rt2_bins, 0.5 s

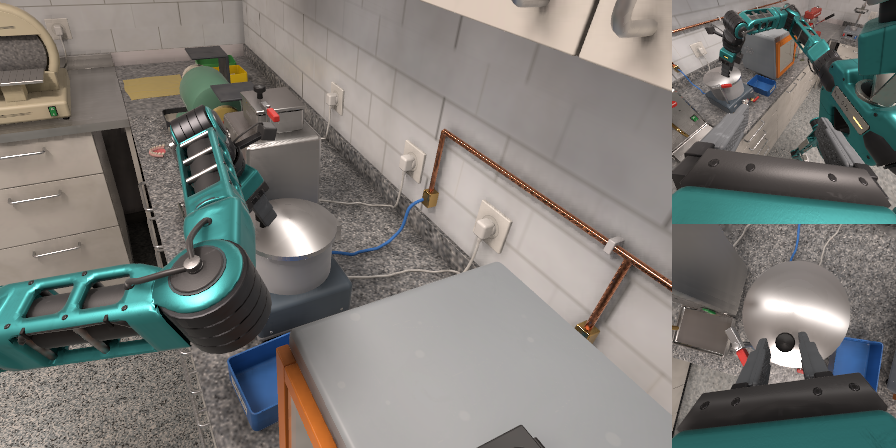R 466 -372 241, 44 -17 -88, -37 -93 0, 41. L 312 81 434, -24 -86 -45, -94 32 -12, 94. Camera -110 -690 706, 77 23 -60, 33 -94 6

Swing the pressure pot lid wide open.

0 133 124 118 127 126 123 145 128 128 128 128 128 128 0
